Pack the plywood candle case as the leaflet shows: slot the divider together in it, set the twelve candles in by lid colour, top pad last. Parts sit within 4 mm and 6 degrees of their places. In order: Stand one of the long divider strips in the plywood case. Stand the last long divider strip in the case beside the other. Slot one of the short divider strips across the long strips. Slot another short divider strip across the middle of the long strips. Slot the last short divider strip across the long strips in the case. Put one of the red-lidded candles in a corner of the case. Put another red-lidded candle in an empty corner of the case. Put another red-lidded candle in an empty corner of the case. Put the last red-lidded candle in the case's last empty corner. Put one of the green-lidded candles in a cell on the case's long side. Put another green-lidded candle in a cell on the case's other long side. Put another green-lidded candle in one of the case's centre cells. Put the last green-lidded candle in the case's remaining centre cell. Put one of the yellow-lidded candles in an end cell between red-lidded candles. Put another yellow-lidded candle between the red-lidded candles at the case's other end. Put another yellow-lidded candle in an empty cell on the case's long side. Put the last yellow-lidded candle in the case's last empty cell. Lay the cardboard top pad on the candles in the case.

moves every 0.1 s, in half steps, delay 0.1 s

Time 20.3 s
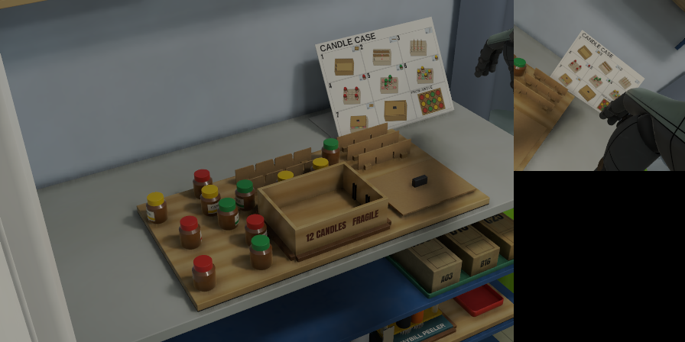C532 R640685641500600500462500592115t519487648i527625649m505626650r484626645e629664541

hold
B502500504
B508500514
B516500527
R493502505 B522501539
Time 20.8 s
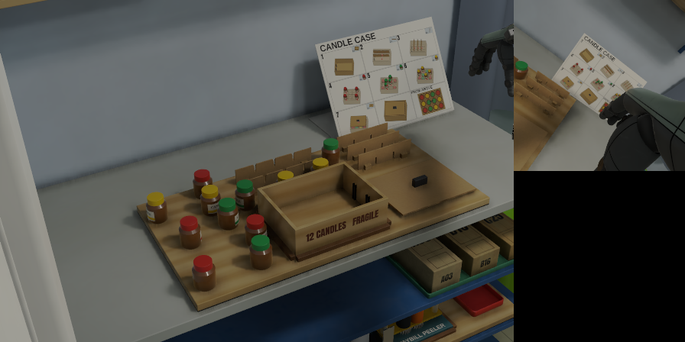C532 R634685643500600500459500591115t519487648i527625649m505626650r484626645e627664543

R492504506 B527501549
B531502554
R499500499 B533502556
B532502555
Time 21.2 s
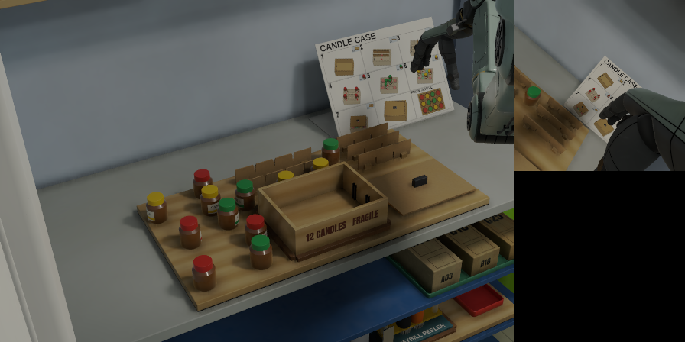C532 R598686656500600500446500584115t519487648i527625649m505626650r484626645e609664555

B529501549
B524501541
B518501532
B510500519
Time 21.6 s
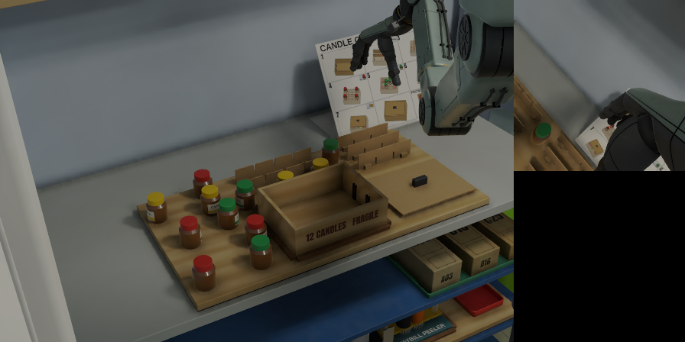C532 R564686663500600500434500575115t519487648i527625649m505626650r484626645e588664564

R505496497
R508496497
hold
hold
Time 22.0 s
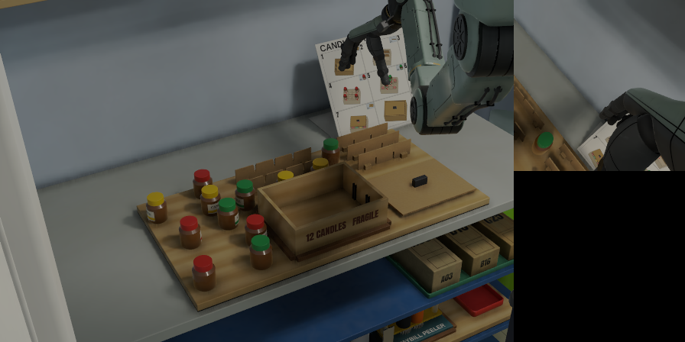C532 R560685663500600500433500574115t519487648i527625649m505626650r484626645e583664566

hold
hold
hold
hold
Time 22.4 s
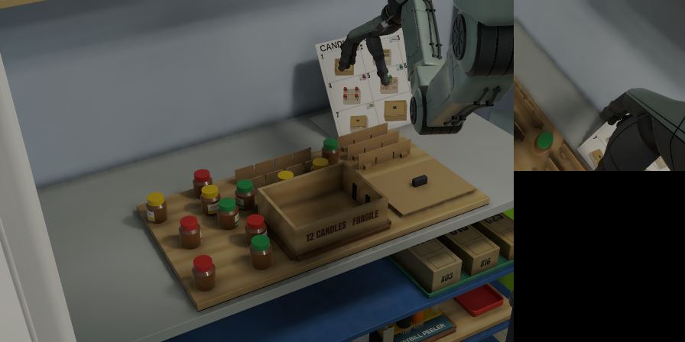C532 R560685663500600500433500574115t519487648i527625649m505626650r484626645e584664566

E494500
E473499
E443497
E417496
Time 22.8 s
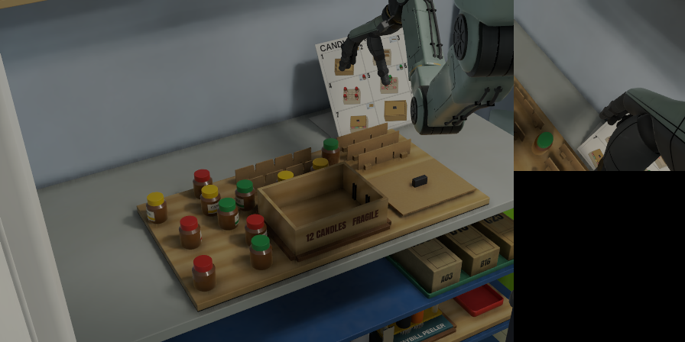C532 R560685663500600500433500574115t519487648i527625649m505626650r484626645e584664566

E410496
E425497
hold
hold
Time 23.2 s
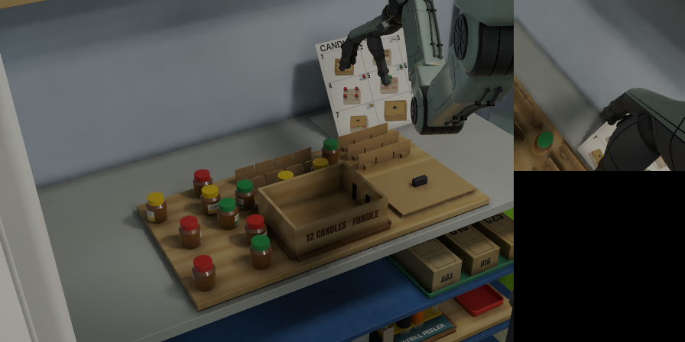C532 R560685663500600500433500574115t519487648i527625649m505626650r484626645e584664566

hold
hold
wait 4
Ri501500500r500494501
Ri502500500m501500500r500468498
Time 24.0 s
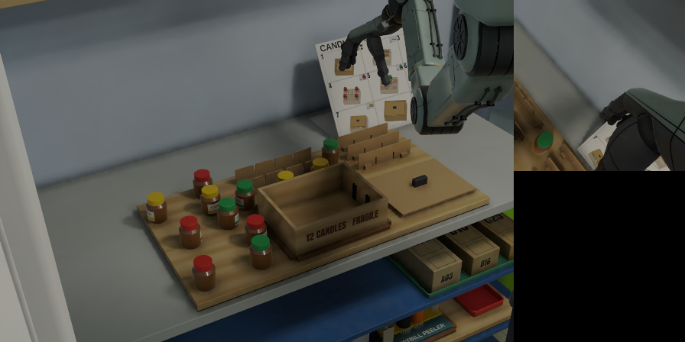C532 R560685663500600500433500574115t519487648i527625649m505626650r484626645e584664566

Ri503500500m502500500r501430472
Rm503500500r502431442
Rr505460442
Rr503490465
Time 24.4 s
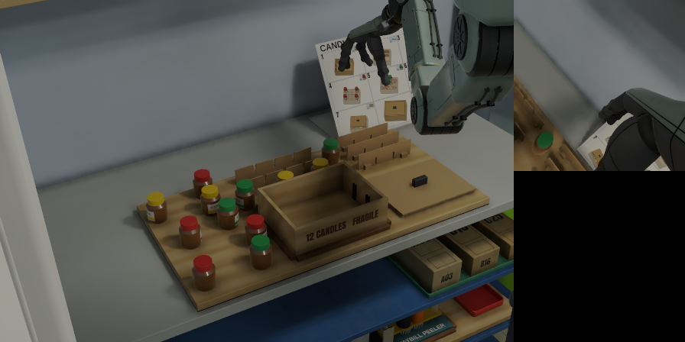C532 R560685663500600500433500574115t519487648i530625649m507626650r484558619e584664566

Rr500498489
Rr500500494
Rt500503501i500495501m500497500
R498502499t500506501i500491501m500494500r500501497
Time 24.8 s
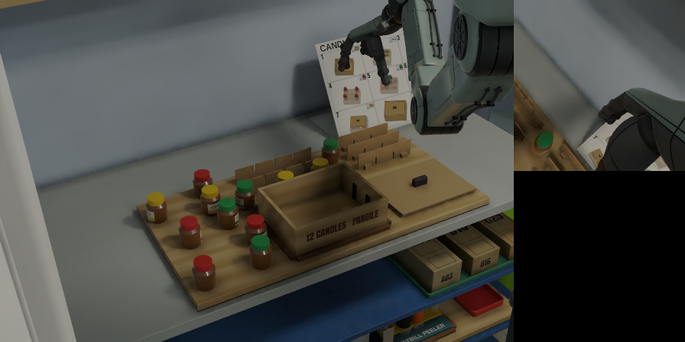C532 R560685663500600500433500574115t519487647i530625649m508626650r487548583e584664566

R494504498t500509501i500489500m500491500
R490508496500502500500t500510500i500489500m500489500
R486512496499504497500t500510500i500490500m500489500
R482516495499504497500t500511500i500490500m500489500
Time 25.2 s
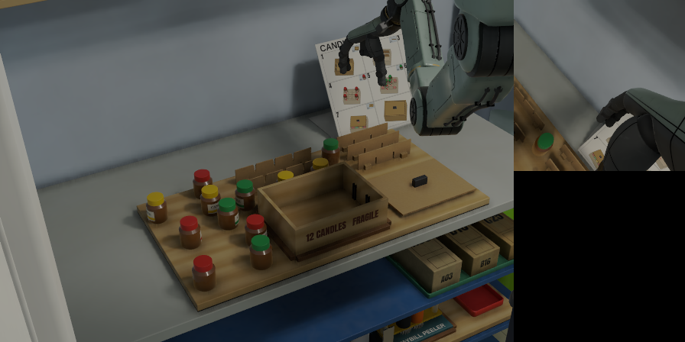C532 R559686663500600500433500575099t520496649i530612650m508617650r487549580e583664565

R478518493499504497500t500511500i501489500m500489500
R476522492499504497500t500511500i501489500m500489500
R472524492499506497500t500511500i500489500m500489500
R466530490499506497500t500511500i500489500m500489500
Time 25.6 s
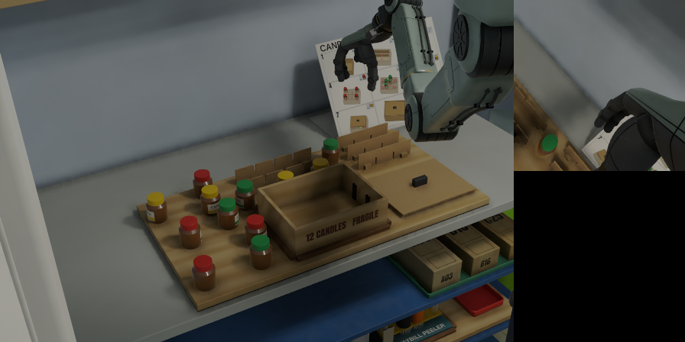C532 R555690662502600499436502577072t520509649i531599650m508602650r487549580e580666563

R463532488499508497500t500510500i500489500m500489500
R463532488499508497500t500509500i500489500m500489500
R463534488500508496500t500509500i500489500m500489500
R463534488500506496500t500510500i500489500m500489500
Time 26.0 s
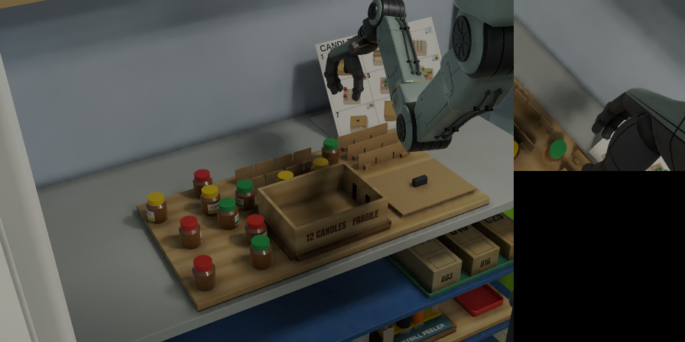C532 R547697659504600498440504580046t520522649i531585650m508589650r487549580e575670559

R462534485500506496500t500510500i500494500m500489500
R463534484500508496500t500510500i500496500m500495500
R463532484500508496500t500501500i500498500
R464532482502506497500t501510497i499493498m500494498r500500498
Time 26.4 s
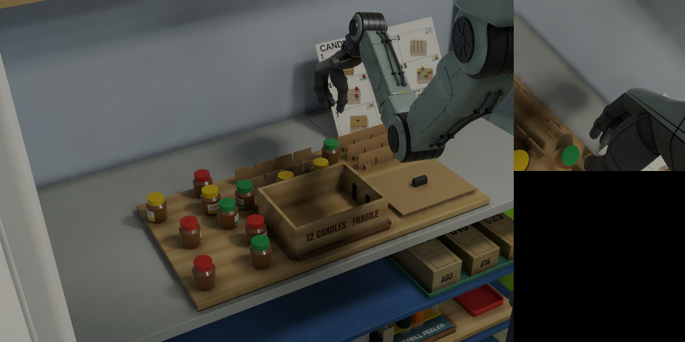C532 R539705656508600498445506583023t520533649i531576650m508576650r487549580e571673555

R463534479502506497500t500501500i500499500m500498500r500500499
R463532479503506495500t500502500i500499500m500499500
R463532479505504496500t500510498i499496499m500496499r500500498
R462532478505504496500t499500500i500502500m500501500r500500501
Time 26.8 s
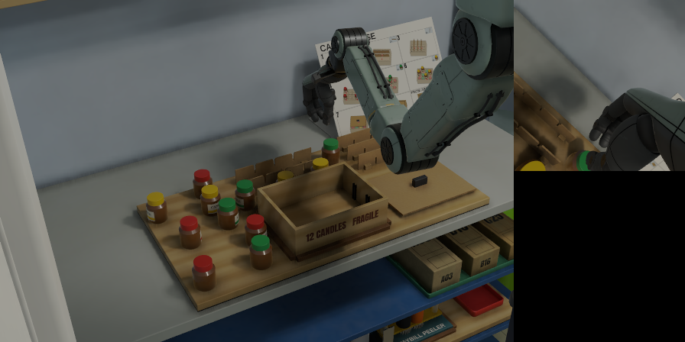C532 R531712652511599498450507586017t520537648i531573650m508574650r487549579e566676550

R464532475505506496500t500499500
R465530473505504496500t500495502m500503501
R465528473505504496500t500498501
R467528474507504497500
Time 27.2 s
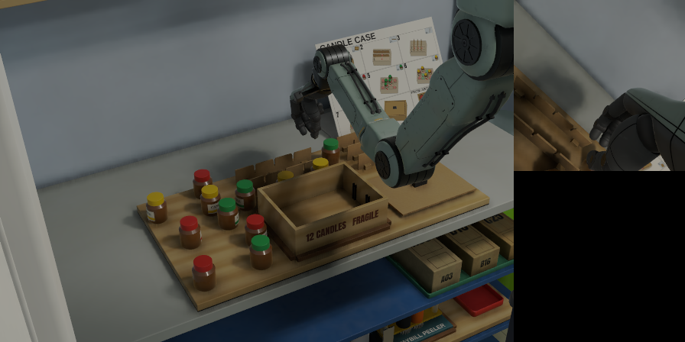C532 R523719647514599502453505588016t520539648i531574650m508574649r487549580e563680543

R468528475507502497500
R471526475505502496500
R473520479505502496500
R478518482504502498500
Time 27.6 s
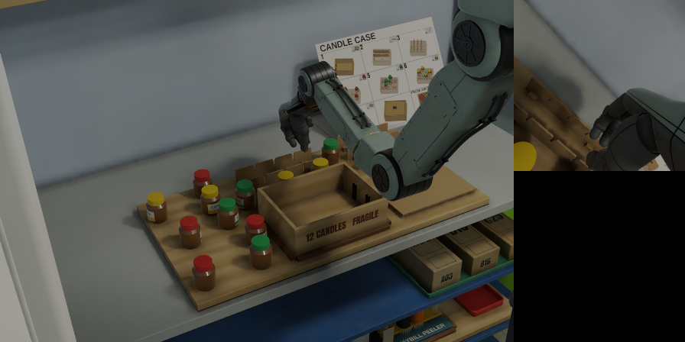C532 R516725642517598506455502589017t520538649i531574650m508574650r487549580e561682537

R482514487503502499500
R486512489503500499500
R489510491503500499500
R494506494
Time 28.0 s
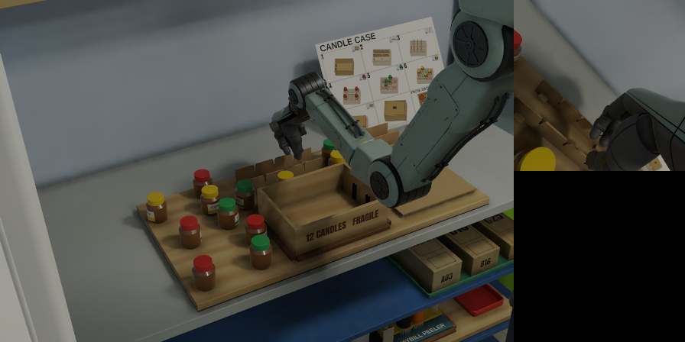C532 R512728639518598508456501590017t520538649i531574650m508574650r487549580e560684534

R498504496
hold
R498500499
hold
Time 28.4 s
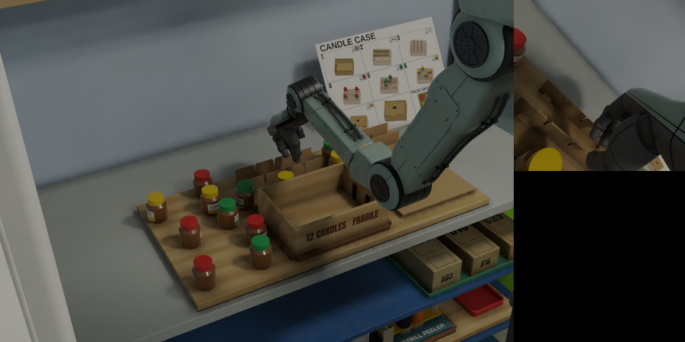C532 R511729638518598509456500590017t520538649i531574650m508574650r487549580e559684533

hold
R500510500501500498500t500503500i500498500m500497500
R500524500i500499500m500499500
R499534497t501509498i499496499m500496499r500500497
R498536499t500502500i500498500m500498500r500499500
